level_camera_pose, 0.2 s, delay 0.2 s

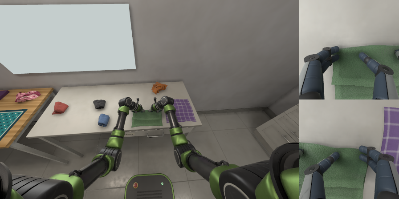R 52 775 545, -2 92 39, 97 -7 21, 48, tips 0 -33 145, 12 32 147, -12 32 146. L -103 774 538, -2 92 39, 99 7 -13, 48, tips 0 33 146, 12 -32 147, -12 -32 147. Base. Head -3 49. Camera 1600, 0 75 66, 100 0 0
R513694386498592539597493521048t500500500i500500500m500500500 L474694385498592539599507487048t500500500i500500500m500500500 B500500500 E500500

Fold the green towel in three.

R513694391m500500501 L474694389498592539599507487048t500500499i500500501 E499501
